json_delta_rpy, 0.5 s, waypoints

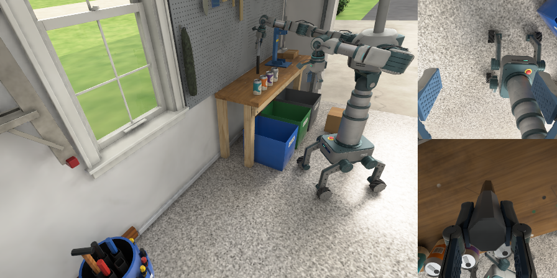R 531 -717 1010, 12 -22 -97, -86 -50 1, 29. L 496 237 1019, 0 0 -100, 0 -100 0, 96. Base. Camera 1122 1362 1550, -2 -82 -57, -99 10 -9

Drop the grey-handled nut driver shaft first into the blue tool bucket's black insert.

{"right": {"position": {"x": -183.7, "y": 67.1, "z": 1.5}, "rotation": {"roll": 0.2, "pitch": 0.0, "yaw": 16.0}, "grip": 0.00}, "left": {"position": {"x": -0.1, "y": 0.2, "z": 0.0}, "rotation": {"roll": -0.1, "pitch": -0.1, "yaw": 0.0}}}
